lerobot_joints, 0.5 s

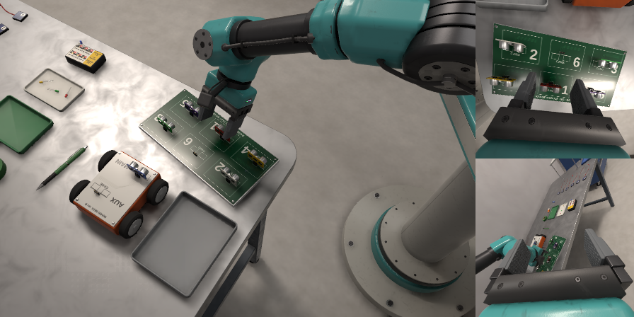R joints 24 15 135 151 50 29, 548 -321 280, 98 6 -20, -7 -83 -56, 94. L joints -22 64 68 125 -57 98, 716 -48 81, 33 31 -89, 69 -72 0, 60. Camera 706 460 783, -3 -51 -86, -100 6 0
{"right_j1.pos": 23.7, "right_j2.pos": 14.5, "right_j3.pos": 135.2, "right_j4.pos": 150.7, "right_j5.pos": 50.4, "right_j6.pos": 28.8, "right_grip.pos": 100, "left_j1.pos": -22.3, "left_j2.pos": 63.7, "left_j3.pos": 68.4, "left_j4.pos": 125.5, "left_j5.pos": -56.8, "left_j6.pos": 97.6, "left_grip.pos": 64}

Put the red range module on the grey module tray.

{"right_j1.pos": 23.7, "right_j2.pos": 14.5, "right_j3.pos": 135.2, "right_j4.pos": 150.7, "right_j5.pos": 50.4, "right_j6.pos": 28.8, "right_grip.pos": 100, "left_j1.pos": -21.2, "left_j2.pos": 65.8, "left_j3.pos": 68.5, "left_j4.pos": 124.4, "left_j5.pos": -54.9, "left_j6.pos": 98.8, "left_grip.pos": 64}
